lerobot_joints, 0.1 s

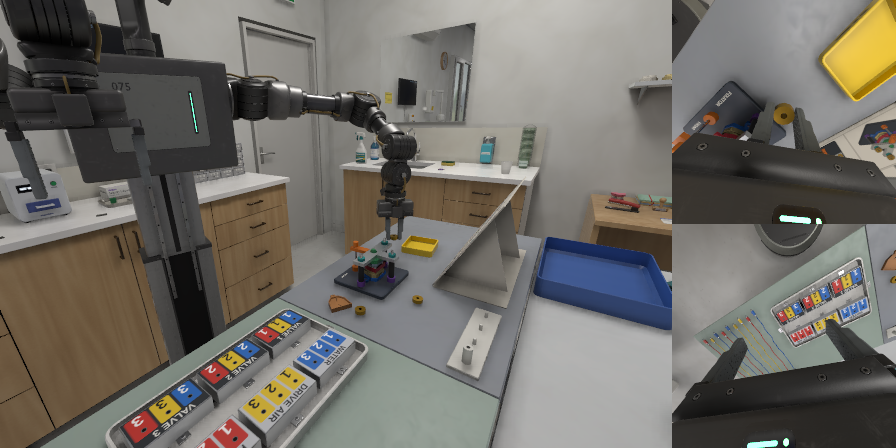R joints 139 12 -134 117 -43 31 -172, 459 -140 387, 0 0 -100, 0 100 0, 110. L joints 74 80 -103 97 -61 -6 70, 362 584 88, 1 0 -100, 58 81 1, 27. Torso joints 884. Camera 1003 -117 465, -76 55 -33, 60 80 -3
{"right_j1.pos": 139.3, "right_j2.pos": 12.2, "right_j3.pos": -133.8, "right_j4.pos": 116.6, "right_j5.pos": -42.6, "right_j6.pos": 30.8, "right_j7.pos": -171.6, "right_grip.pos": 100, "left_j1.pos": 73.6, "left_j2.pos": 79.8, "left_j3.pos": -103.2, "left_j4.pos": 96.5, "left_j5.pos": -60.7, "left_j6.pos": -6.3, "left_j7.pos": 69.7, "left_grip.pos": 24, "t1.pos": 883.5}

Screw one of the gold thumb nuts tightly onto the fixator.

{"right_j1.pos": 139.3, "right_j2.pos": 12.2, "right_j3.pos": -133.8, "right_j4.pos": 116.5, "right_j5.pos": -42.6, "right_j6.pos": 30.9, "right_j7.pos": -171.6, "right_grip.pos": 100, "left_j1.pos": 79.7, "left_j2.pos": 78.7, "left_j3.pos": -101.9, "left_j4.pos": 102.5, "left_j5.pos": -69.0, "left_j6.pos": -6.5, "left_j7.pos": 104.0, "left_grip.pos": 0, "t1.pos": 882.9}
